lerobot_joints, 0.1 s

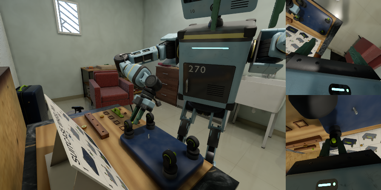R joints 88 48 -99 122 -150 83 -77, 469 -229 119, 55 -17 -82, 31 95 1, 23. L joints 130 22 -76 79 107 -115 63, 485 117 512, 0 0 -100, 0 100 0, 110. Torso joints 468. Base. Camera 927 124 439, -79 -53 -31, -56 83 3
{"right_j1.pos": 88.4, "right_j2.pos": 47.8, "right_j3.pos": -99.4, "right_j4.pos": 122.4, "right_j5.pos": -149.8, "right_j6.pos": 83.1, "right_j7.pos": -77.2, "right_grip.pos": 21, "left_j1.pos": 130.3, "left_j2.pos": 22.0, "left_j3.pos": -76.1, "left_j4.pos": 78.7, "left_j5.pos": 107.2, "left_j6.pos": -114.7, "left_j7.pos": 63.2, "left_grip.pos": 100, "t1.pos": 468.2, "forward.pos": 0.0, "left.pos": 0.0, "turn_left.pos": 0.0}

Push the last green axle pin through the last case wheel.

{"right_j1.pos": 89.1, "right_j2.pos": 51.3, "right_j3.pos": -96.5, "right_j4.pos": 125.9, "right_j5.pos": -146.2, "right_j6.pos": 83.4, "right_j7.pos": -74.6, "right_grip.pos": 21, "left_j1.pos": 130.3, "left_j2.pos": 21.9, "left_j3.pos": -76.1, "left_j4.pos": 78.6, "left_j5.pos": 107.2, "left_j6.pos": -114.7, "left_j7.pos": 63.2, "left_grip.pos": 100, "t1.pos": 468.2, "forward.pos": 0.0, "left.pos": 0.0, "turn_left.pos": 0.0}
